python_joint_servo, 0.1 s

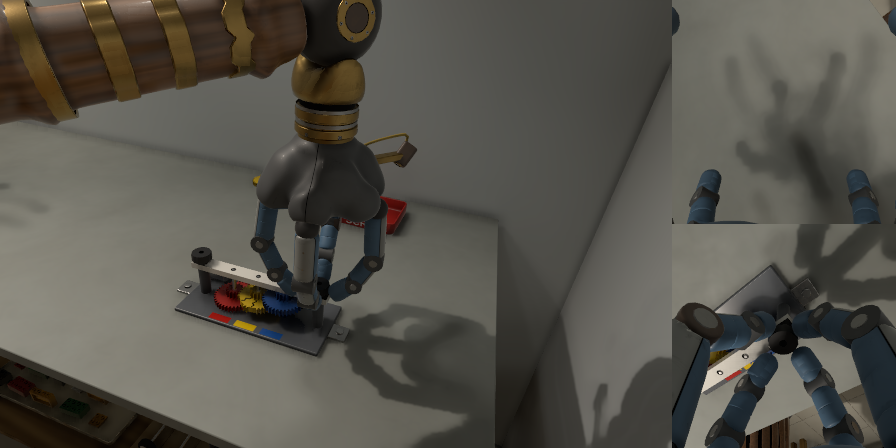R joints 58 19 -17 81 6 -100 131, 498 -665 74, 0 1 -100, -99 -14 0, 27, tips 0 -24 179, 23 0 179, 0 23 179, -27 6 179. L joints 79 12 -85 98 59 -98 30, 514 76 136, -13 -71 -69, -94 -12 31, 195, tips 0 110 179, 110 0 179, 0 -110 179, -110 0 179. Torso joints 525. Base. Camera 142 -796 374, 82 26 -50, 34 -94 6
right.servo_j([1.016, 0.333, -0.299, 1.413, 0.103, -1.738, 2.287])
right.gripper.move(0.027)
right.move_thumb(0.000, -0.024, 0.179)
right.move_index(0.023, 0.000, 0.179)
right.move_middle(0.000, 0.023, 0.179)
right.move_ring(-0.027, 0.006, 0.179)
left.servo_j([1.375, 0.201, -1.476, 1.715, 1.026, -1.717, 0.517])
left.gripper.move(0.195)
left.move_thumb(0.000, 0.110, 0.179)
left.move_index(0.110, 0.000, 0.179)
left.move_middle(0.000, -0.110, 0.179)
left.move_ring(-0.110, 0.000, 0.179)
torso.move(0.525)
base.move(0.000, 0.000, 0.000)

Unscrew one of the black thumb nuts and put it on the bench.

right.servo_j([1.016, 0.332, -0.300, 1.418, 0.101, -1.732, 2.290])
right.gripper.move(0.023)
right.move_thumb(0.000, -0.025, 0.179)
right.move_index(0.022, 0.000, 0.179)
right.move_middle(0.000, 0.018, 0.179)
right.move_ring(-0.027, 0.000, 0.178)
left.servo_j([1.373, 0.202, -1.475, 1.713, 1.027, -1.716, 0.517])
